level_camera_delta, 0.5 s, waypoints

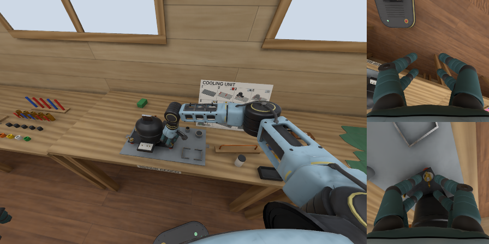R -71 551 396, -15 99 7, -60 -3 -80, 23, tips 19 -19 131, 19 20 131, -19 19 131, -19 -19 131. L -451 372 11, 0 100 0, -96 0 -29, 40, tips 18 28 131, 19 -28 131, -19 -28 131, -19 28 131. Base. Camera 623, 0 72 70, 100 0 0

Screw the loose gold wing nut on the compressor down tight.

R500521499503483499491t500506500i500496500m500495500r500504500 L500500500500500500501t500500500i500500500m500500500r500500500 B500500500
